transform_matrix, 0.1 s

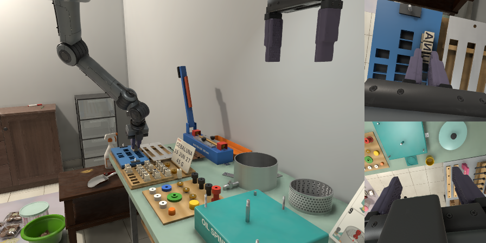R 339 -412 460, 0 0 -100, 0 -100 0, 94. L 276 444 59, 0 50 -87, 100 0 0, 16. Base. Camera -26 -740 455, 41 88 -23, 90 -43 -2
right matrix: 1.000 0.001 0.000 0.339 0.001 -1.000 0.000 -0.412 0.000 0.000 -1.000 0.460; gripper: 0.094
left matrix: 0.003 1.000 0.003 0.276 0.866 -0.004 0.499 0.444 0.499 0.001 -0.866 0.059; gripper: 0.016
base: 0.000 0.000 0.000

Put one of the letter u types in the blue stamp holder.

left matrix: 0.002 1.000 0.004 0.276 0.866 -0.004 0.499 0.444 0.499 0.002 -0.866 0.059; gripper: 0.027
